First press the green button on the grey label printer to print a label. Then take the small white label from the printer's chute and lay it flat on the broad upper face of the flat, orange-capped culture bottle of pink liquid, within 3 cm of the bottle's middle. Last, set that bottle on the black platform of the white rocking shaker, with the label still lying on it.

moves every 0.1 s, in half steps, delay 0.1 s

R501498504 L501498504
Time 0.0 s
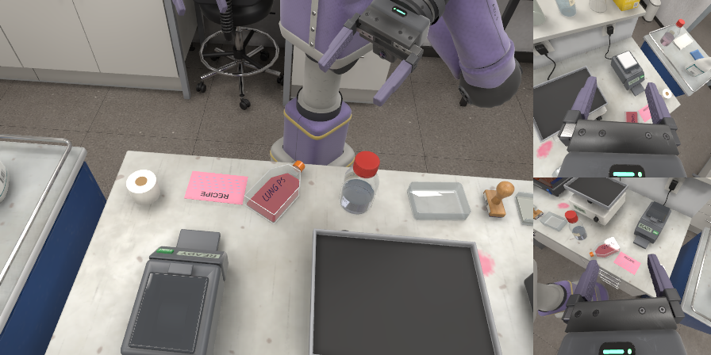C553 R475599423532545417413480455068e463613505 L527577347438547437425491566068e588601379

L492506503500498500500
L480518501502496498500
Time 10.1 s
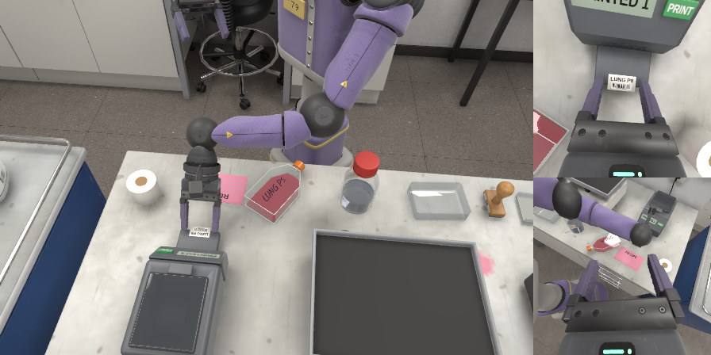C553 R475612423532545417413480455068e460621510 L470676356494577436401500510050e529631391

hold
hold
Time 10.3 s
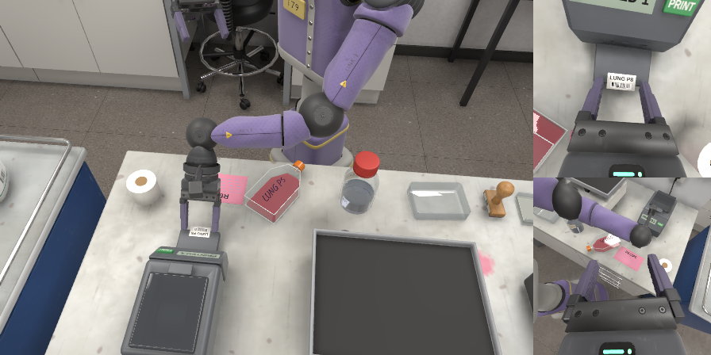C553 R475612423532545417413480455068e460621510 L470676356494577436401500510050e529631392

L506498501500500500487
hold
hold
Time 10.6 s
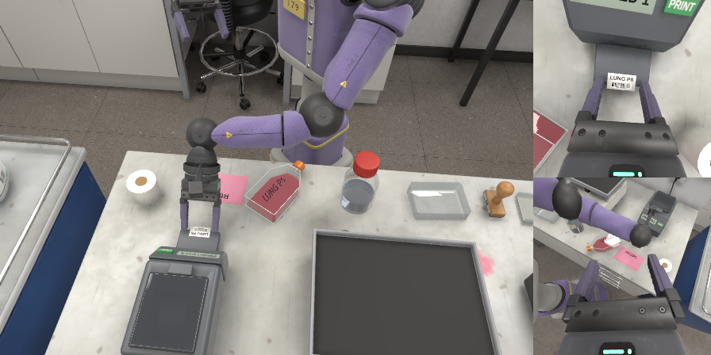C553 R475612423532545417413480455068e460621510 L470676356494577436401500510050e529631391

hold
L502498500
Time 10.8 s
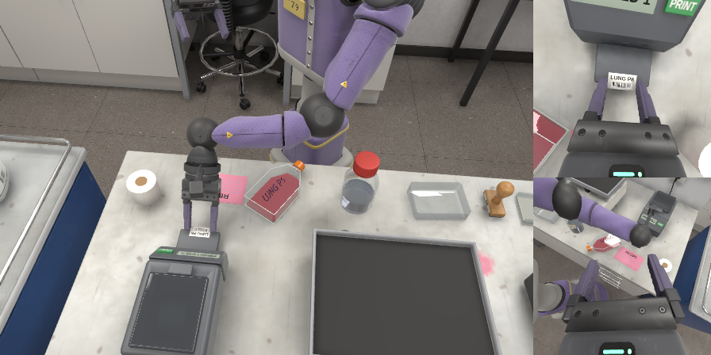C553 R475612423532545417413480455068e460621510 L470676356494577436401500510040e529631391

hold
L504494501
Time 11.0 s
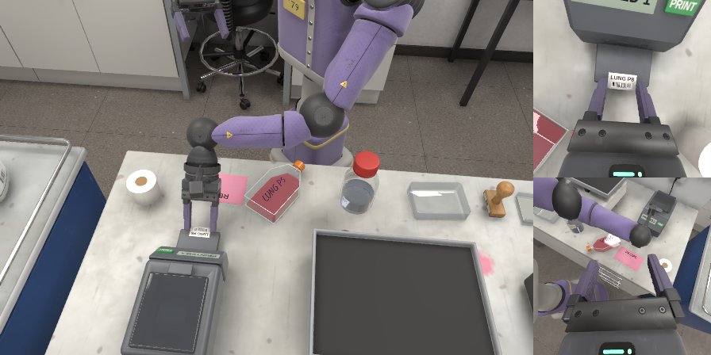C553 R475612423532545417413480455068e460621510 L470676356494577436401500510040e529631391

L505488505
L505484507
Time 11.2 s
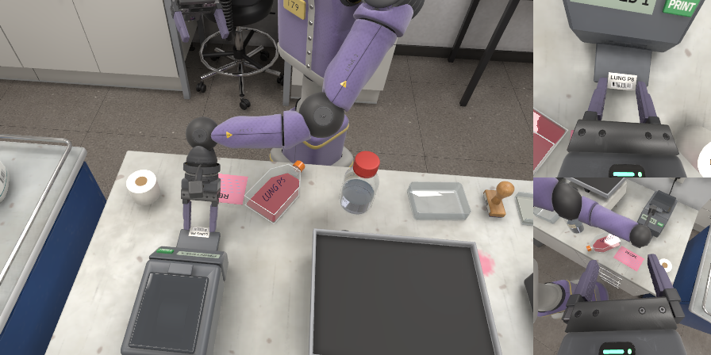C553 R475612423532545417413480455068e460621510 L470675357494577436400500510040e529631391

L505482507
L503486506
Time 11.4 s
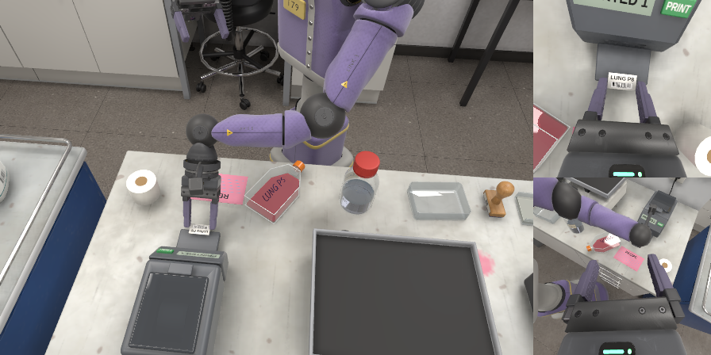C553 R475612423532545417413480455068e460621510 L470674357494577436401500510040e530631391

hold
hold
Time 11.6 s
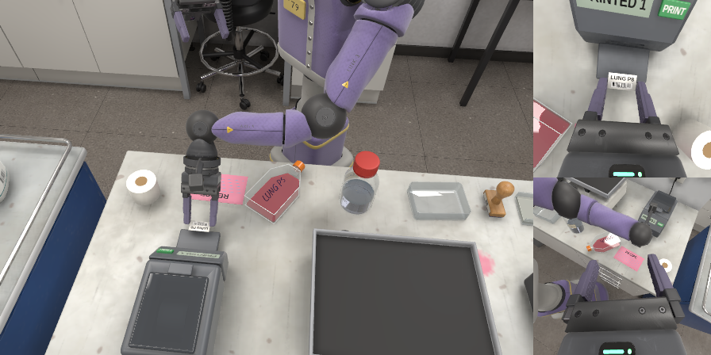C553 R475612423532545417413480455068e460621510 L470673358494577436401500510040e530631391

hold
R504494501 L504494501
R504482501e498478500 L504480501e496478501
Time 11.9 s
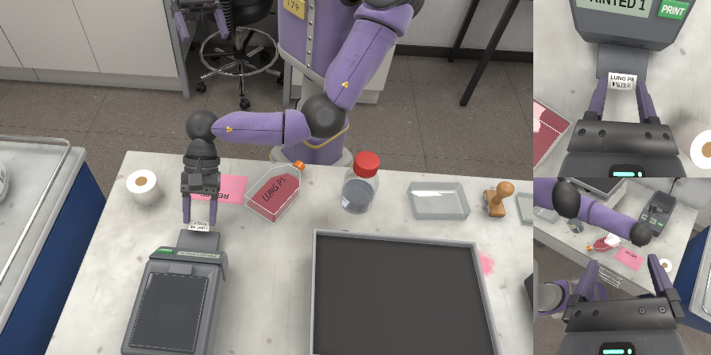C553 R475612423532545417413480455068e460621510 L470673358494577436401500510040e530631391

R504464499e498458502 L504462499e496460501
R504452499e498450498 L504452499e496452503
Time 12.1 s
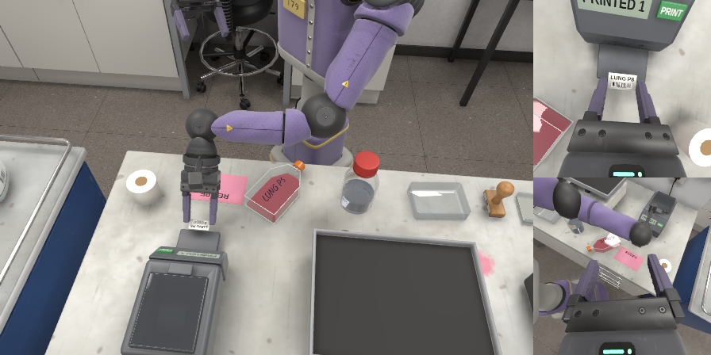C553 R475610423532545417413480455068e459616510 L470670358494577436401500510040e530627390

R504450501e496450497 L504450501e496452501
R502454502e498454498 L504454501e494454501
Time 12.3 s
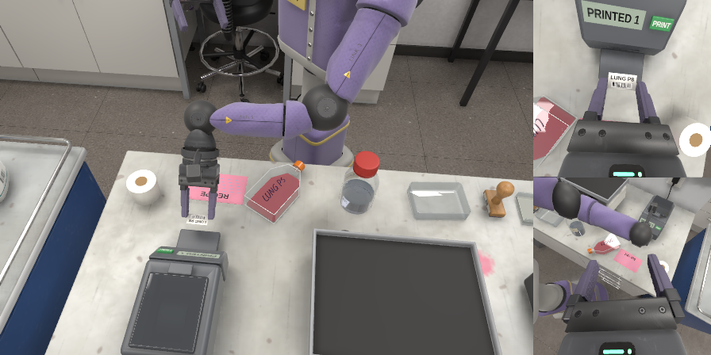C553 R475604423532545417413480455068e459610510 L470664358494577436401500510040e530622390

R502462500e500458500 L504462499e495456505
R504476499e504466503 L502476500e493464507
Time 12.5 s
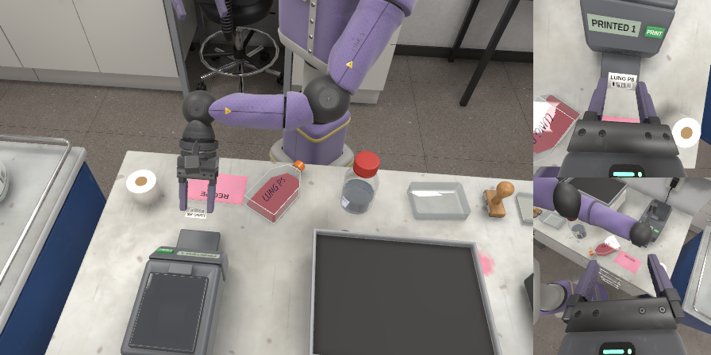C553 R475598423532545417413480455068e459605511 L470658358494577436400500510040e530617391

hold
L504498501
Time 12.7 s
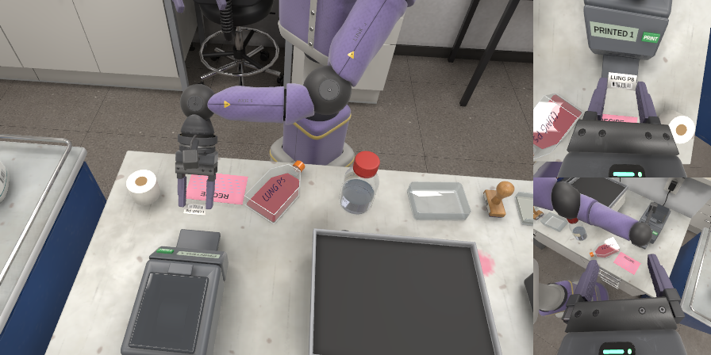C553 R475597423532545417413480455068e459603511 L470658358494577436400500510040e529615391

hold
R502498500
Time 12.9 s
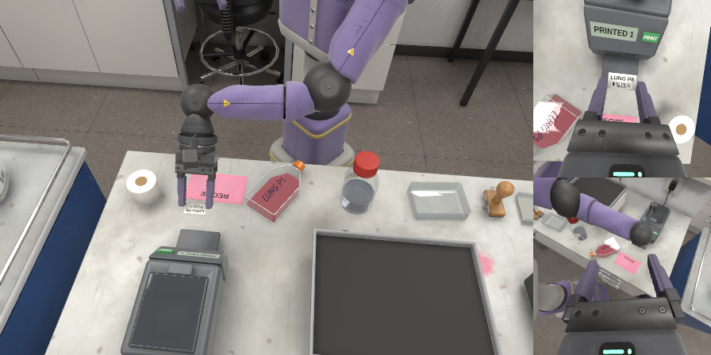C553 R475598423532545417413481455068e459603511 L470658358494577436401500510040e529615391

hold
L511500505500502500500
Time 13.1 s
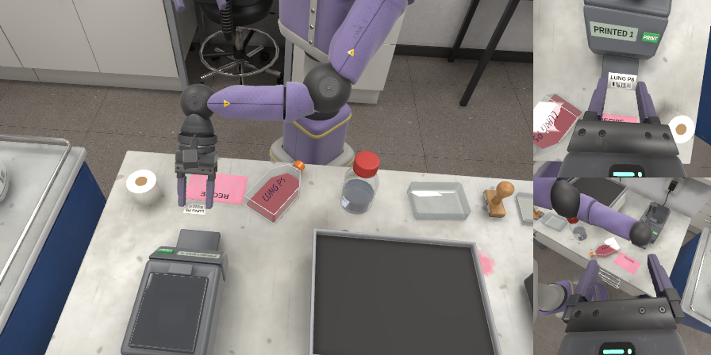C553 R475598423532545417413480455068e459603511 L470658358494577436401500510040e530615391

L522502513500506500500
L539506523502514500500
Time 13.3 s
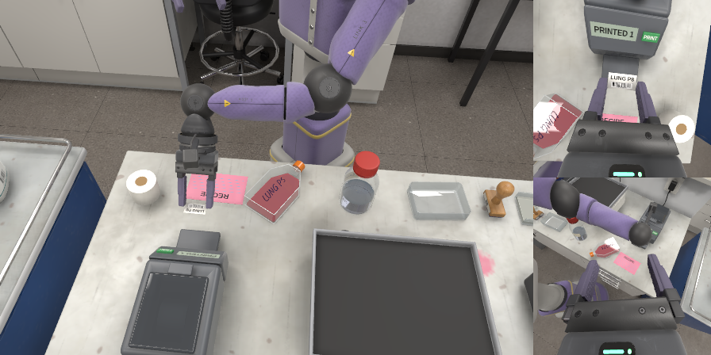C553 R474598423532545417413480455068e459603511 L471658359493577436401500511040e532616390

L559512533504522499500
L574516541506528499500
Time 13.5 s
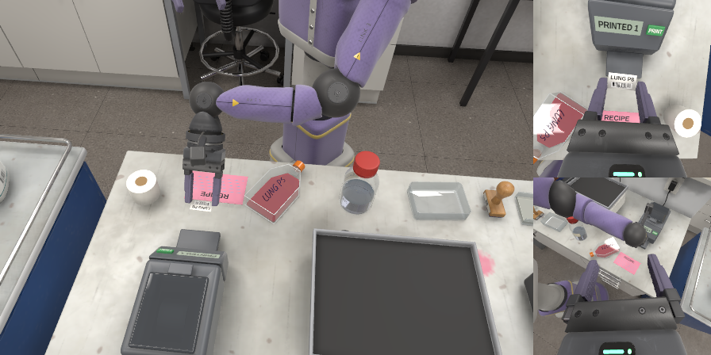C553 R474598423532545417413480455068e459603511 L476659362489577438402500518040e540619388

L581516546506530497500
L583518550506532497500
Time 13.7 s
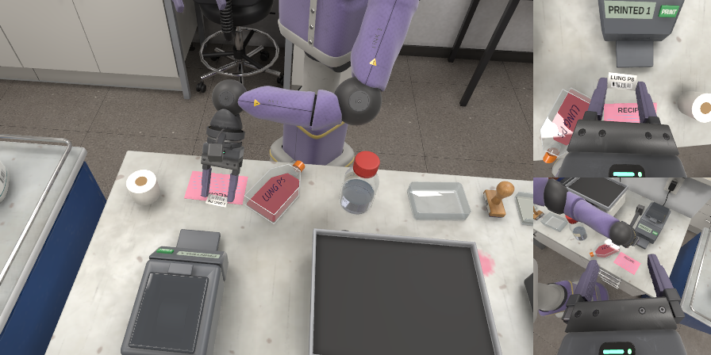C553 R475598423532545417413480455068e459603511 L484661366482579441404500529040e551620386

L583520552506532497500
L579518550506532497500
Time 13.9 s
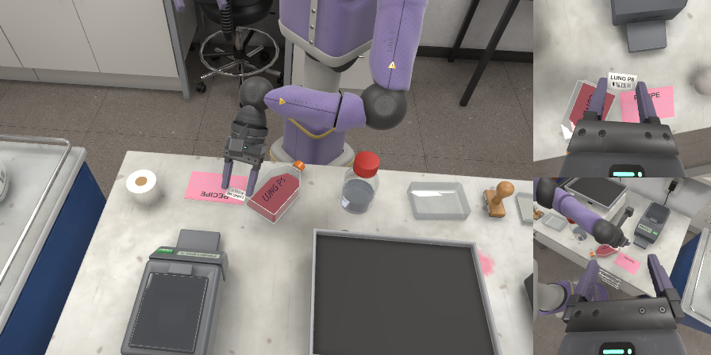C553 R475598423532545417413480455068e459603511 L495663373475580446410500543040e561620385

L575518547506530497500
L564516540506524497500
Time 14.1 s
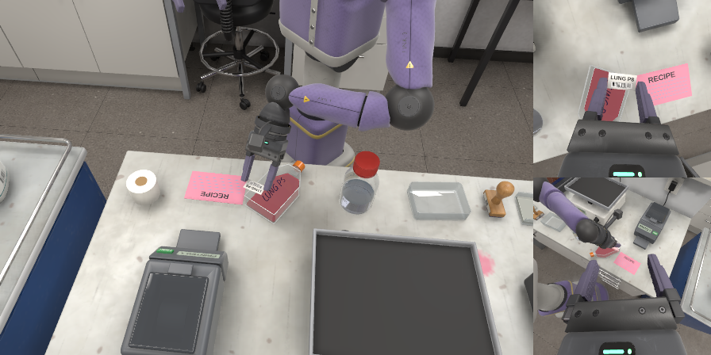C553 R475598423532545417413480455068e459603511 L503665378469581451415500553040e570618384

L546510530504518497500
L529506518502512500500
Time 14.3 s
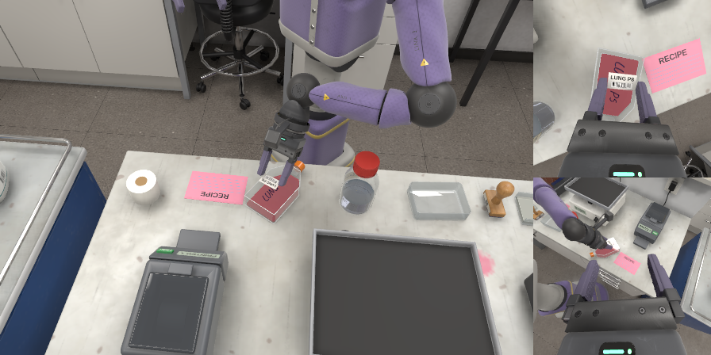C553 R475597423532545417413480455068e459603511 L508666381467582454418500558040e575615384

hold
L504500501
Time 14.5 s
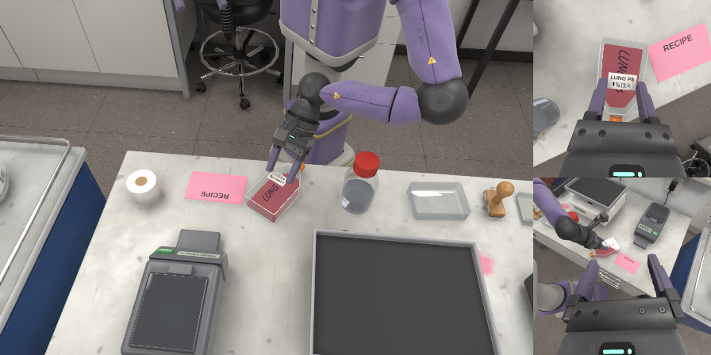C553 R475598423532545417413480455068e459603511 L510667383465582455421500561040e577615384

hold
hold
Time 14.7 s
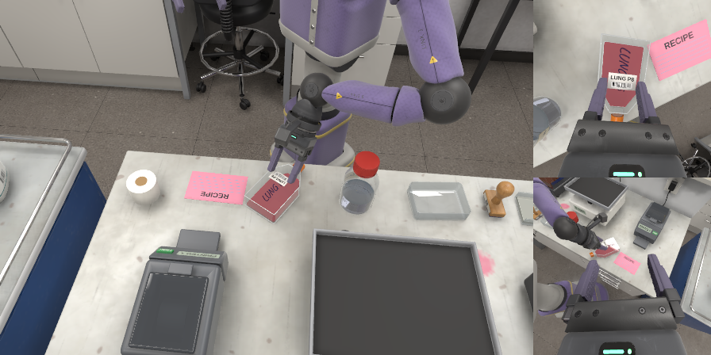C553 R475598423532545417413480455068e459603511 L510667383465583455420500561040e577615383

L500508502500500498500
L500518502
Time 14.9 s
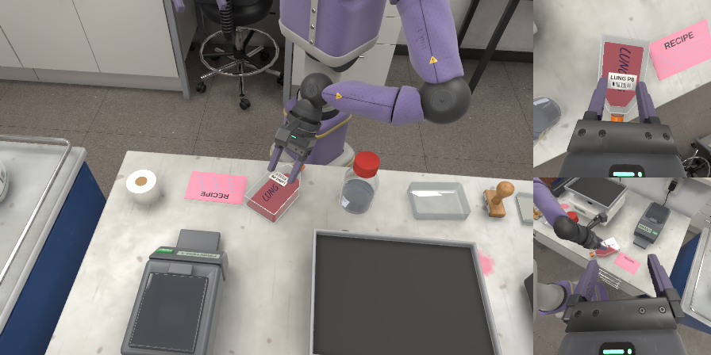C553 R475598423532545417413480455068e459603511 L510668383466583455420500561040e577615384

L500518502
L502514502
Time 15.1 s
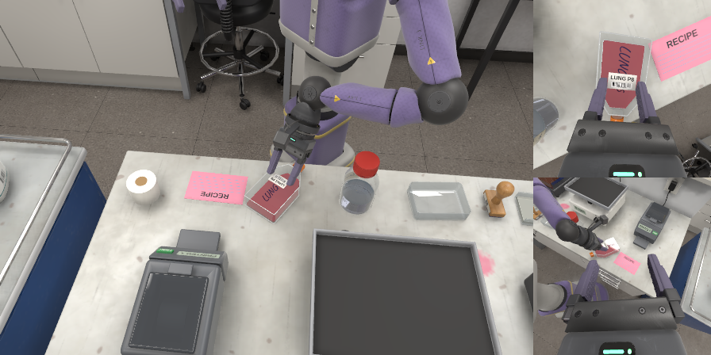C553 R475598423532545417413480455068e459603511 L510670383466583455420500561040e576616384

L503508504
L503502504500500500507
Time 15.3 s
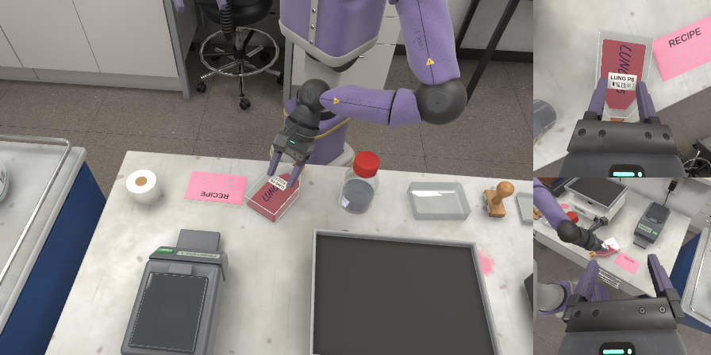C553 R475598423532545417413480455068e459603511 L510671383466583455420500561040e576616385

L502500502
hold
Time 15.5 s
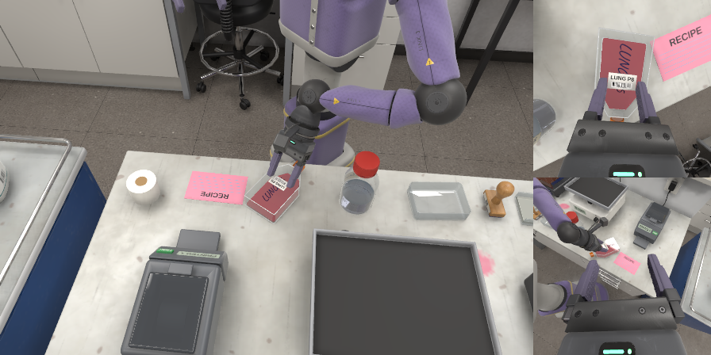C553 R475598423532545417413480455068e459603511 L510671383466583455421500561042e576616385

hold
hold
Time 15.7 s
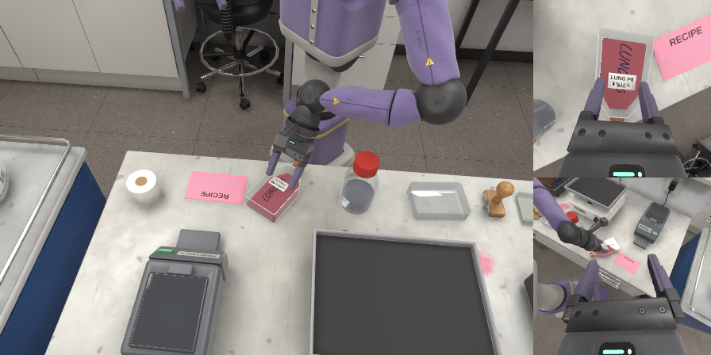C553 R475598423532545417413480455068e459603511 L510671383466583455421500561047e576616385

hold
L502486502
L505474505
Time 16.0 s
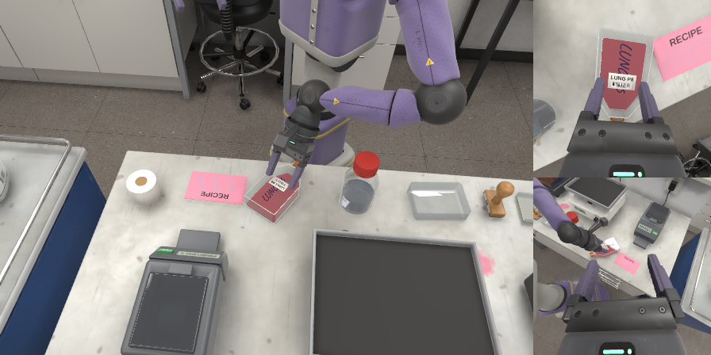C553 R475598423532545417413480455068e459603511 L510670383466583455420500561047e576616384

L517478522496500503497
L531488538493500505500
